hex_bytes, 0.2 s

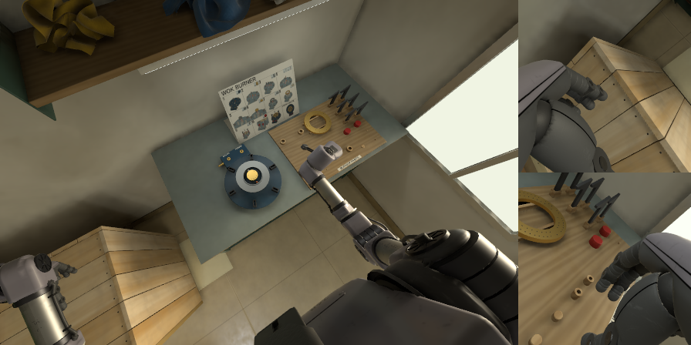R 303 790 392, 9 99 8, 71 -12 69, 45, tips 15 17 124, 23 77 125, 5 77 126, -11 40 66, -27 38 59. L -577 651 -118, 10 82 -57, 56 -52 -65, 96, tips 15 12 123, 26 -105 124, 5 -106 125, -16 -106 122, -40 -102 103. Base. Camera 943, 0 93 36, 100 0 0

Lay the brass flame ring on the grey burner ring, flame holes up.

7539F382885F7AEB9086B800800800800800800800800800800800800800800800800800800800800800000800800800800800800800800800800800800800800800800800800
